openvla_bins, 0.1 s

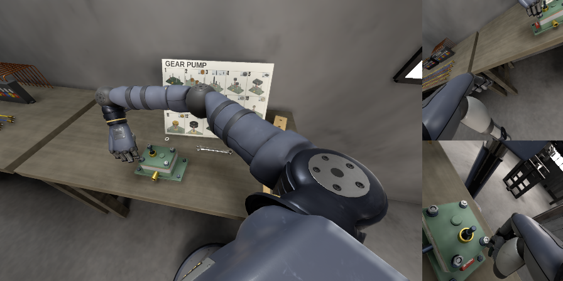R -280 63 559, 0 67 74, 33 70 -63, 0, tips 21 44 80, 17 50 125, 6 43 74, -10 40 66, -22 38 59. L -530 281 185, 0 67 75, 21 73 -65, 96, tips 15 12 123, 21 -106 124, 4 -106 125, -13 -107 122, -28 -104 102. Base. Head -42 48. Camera 1419, 0 -67 -74

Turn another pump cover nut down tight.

133 129 127 128 128 128 0 128 128 128 128 128 128 128 128 128 128 128 128 128 128 128 128 128 128 128 128 128 255 128 128 128 128 128 128 128 128 128 128 128 128 128 128 128 128 128 128 128 128
